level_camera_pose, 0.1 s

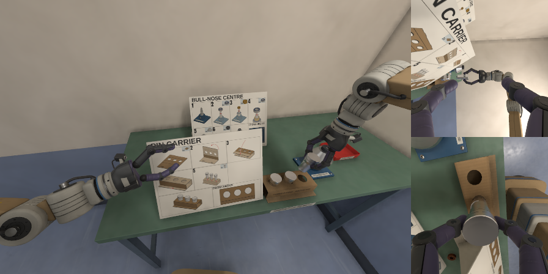R 389 430 356, -16 99 0, -6 -1 -100, 31, tips 0 -23 145, 0 24 146. L -95 323 277, 85 0 53, 0 -100 0, 64, tips 0 40 146, 0 -40 147. Base. Head 3 41. Camera 611, 0 66 75, 100 0 0
R597607339484599500494499400031t500500500i500500500 L476581319585500553500400500064t500500500i500500500 B500500500 E500500

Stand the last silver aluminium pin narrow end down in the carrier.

R604613342498600500494500400016t500526488i500460480
